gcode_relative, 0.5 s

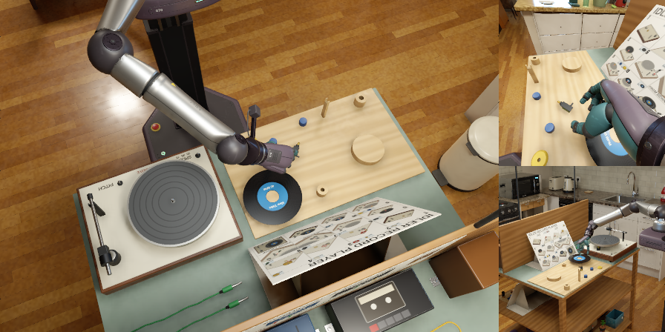R 578 181 118, -43 25 -87, 56 83 -4, 25, tips 15 19 124, 15 75 126, 6 44 74, -10 40 66, -22 39 60. Base. Camera 1055 -77 1161, -40 13 -91, 33 94 0

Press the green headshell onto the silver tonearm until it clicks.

G91 G1 X-11.3 Y37.2 Z-40.0 A6.1 B6.2 C-6.3 S25.1
